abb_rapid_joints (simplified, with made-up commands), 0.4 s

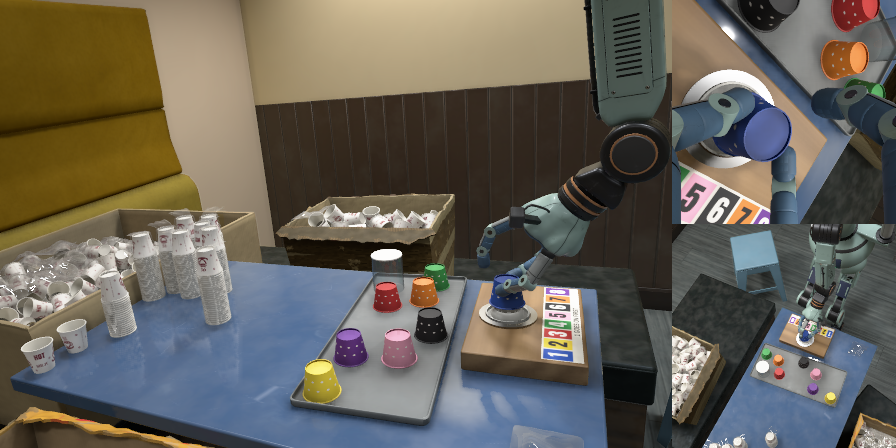R joints -17 47 131 21 -47 60, 448 97 97, 65 -3 -76, 33 -89 32, 42, tips 0 -30 147, 25 14 147, -25 14 147. Torso joints 259. Camera 284 823 419, 50 -81 -29, -86 -49 -10
MoveAbsJ [-17.5,46.5,131.0,20.8,-47.2,59.7], v10, fine, tool0;
g_MoveTo 42.2;
Set_thumb [0.0,-29.7,146.9];
Set_index [24.7,14.1,146.6];
Set_middle [-25.4,14.5,146.7];
Set_torso [259.4];

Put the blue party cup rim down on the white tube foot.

MoveAbsJ [-17.5,48.1,130.2,20.6,-48.0,60.0], v20, fine, tool0;
g_MoveTo 40.5;
Set_thumb [0.0,-27.9,146.0];
Set_index [24.5,14.1,146.7];
Set_middle [-24.6,13.9,146.6];
